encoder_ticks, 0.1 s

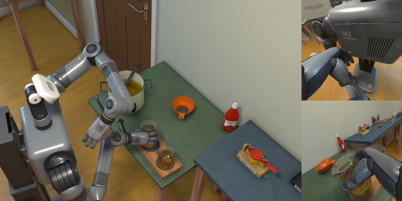R joints 9 12 -55 108 -42 -67 128, 530 52 143, 59 57 -57, 72 -69 6, 85, tips 16 -4 124, 28 98 125, 6 98 126, -17 95 121. L joints 102 45 -79 112 -37 83 132, 227 -22 355, -15 39 -91, 77 62 14, 46, tips 17 -15 124, 26 -78 125, 6 -78 125, -15 -79 121. Torso joints 607. Base. Camera 121 -970 1644, 25 61 -75, 93 -37 1
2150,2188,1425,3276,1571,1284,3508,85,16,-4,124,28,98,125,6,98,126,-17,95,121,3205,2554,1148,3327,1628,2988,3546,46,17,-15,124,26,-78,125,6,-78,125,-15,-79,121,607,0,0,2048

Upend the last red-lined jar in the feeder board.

2159,2174,1398,3232,1485,1240,3645,70,21,39,124,27,72,127,5,86,125,-17,88,122,3206,2556,1149,3329,1628,2987,3547,47,17,-15,124,26,-78,125,6,-78,125,-16,-79,121,606,0,0,2048
